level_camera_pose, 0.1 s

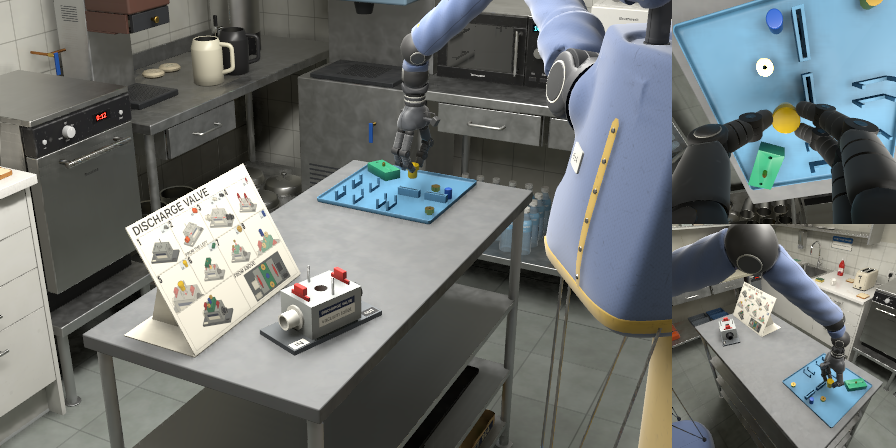R 208 936 2546, 0 100 1, -72 1 -69, 26, tips 0 -25 176, 15 24 178, -15 25 178. Base. Camera 1025, -1 40 91, 100 2 0
R552734887500600501428501431026t500500500i500500500m500500500 B500500500

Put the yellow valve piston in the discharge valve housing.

R548729874500600500427500431012t500509497i500494498m500491498
